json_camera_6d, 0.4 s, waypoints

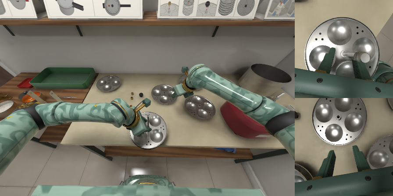R 172 -17 572, -15 32 93, 92 -30 25, 40. L -3 131 474, 43 41 80, 41 70 -58, 39. Base. Camera 542, 0 -64 -77
{"right": {"position": [0.172, -0.017, 0.572], "rotation": [-0.365, -0.897, 0.249, 0.919, -0.303, 0.253], "gripper": 0.040}, "left": {"position": [-0.003, 0.131, 0.474], "rotation": [0.804, -0.579, -0.137, 0.407, 0.703, -0.583], "gripper": 0.039}, "base": [0.000, 0.000, 0.000]}

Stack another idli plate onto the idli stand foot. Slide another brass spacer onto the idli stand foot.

{"right": {"position": [0.166, -0.017, 0.574], "rotation": [-0.369, -0.896, 0.248, 0.917, -0.307, 0.255], "gripper": 0.040}, "left": {"position": [-0.060, 0.092, 0.494], "rotation": [0.706, -0.706, -0.055, 0.588, 0.628, -0.509], "gripper": 0.039}, "base": [0.000, 0.000, 0.000]}
